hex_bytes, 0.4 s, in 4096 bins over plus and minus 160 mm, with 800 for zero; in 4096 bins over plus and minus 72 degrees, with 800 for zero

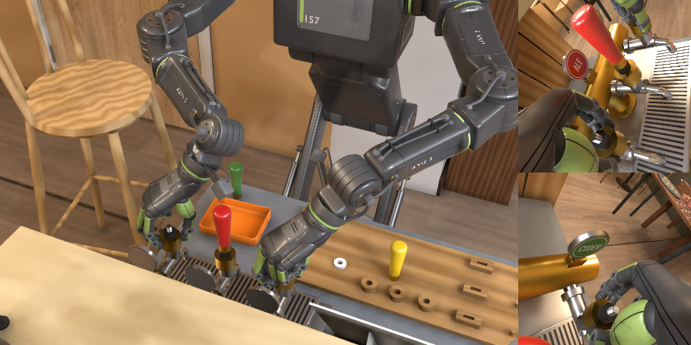R -175 833 802, 0 100 0, -97 0 -26, 30, tips 16 24 124, 24 70 125, 6 70 125, -10 40 64, -21 39 58. L 25 833 712, 0 100 1, 96 0 28, 29, tips 14 -24 124, 24 -68 125, 6 -69 125, -10 -40 63, -21 -39 57. Base. Camera 985, -1 65 76, 100 2 0

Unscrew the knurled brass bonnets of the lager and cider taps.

7FA80A7FC8087FE498D898098897C67F67A37E18007B27E38017FF7DE80C80D7D78088078028027FB49EDB88008008007FC8147FB7F58168077FD8017CC7F98007EA800800800
